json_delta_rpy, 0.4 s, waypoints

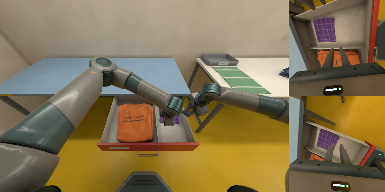R 520 -298 871, 22 3 -97, -96 -18 -23, 24. L 489 -134 847, 32 -1 -95, -95 -1 -32, 24. Base. Head 0 45. Camera 137 -3 1425, 71 0 -71, 0 -100 0

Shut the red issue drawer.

{"right": {"position": {"x": -3.4, "y": -14.2, "z": 39.7}, "rotation": {"roll": -2.0, "pitch": 3.1, "yaw": 4.8}}, "left": {"position": {"x": -21.4, "y": 15.8, "z": 23.0}, "rotation": {"roll": 0.7, "pitch": 0.8, "yaw": 0.5}}}
